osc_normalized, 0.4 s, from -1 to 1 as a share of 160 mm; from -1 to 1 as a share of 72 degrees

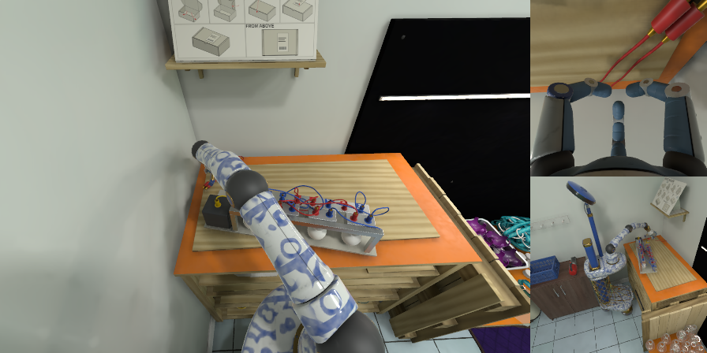R 741 311 925, 55 -8 -83, 53 80 27, 23, tips 0 -19 132, 17 10 132, -16 9 132. Base. Head -3 46. Camera 21 147 1597, 70 -4 -72, -5 -100 0

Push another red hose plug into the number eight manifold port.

[0.019, 0.006, -0.087, 0.000, 0.000, 0.000, 0.68, 0.000, 0.000, 0.000, 0.000, 0.000, 0.000, 0.000, 0.000, 0.000, 0.000, 0.000, 0.000, 0.000, 0.000]
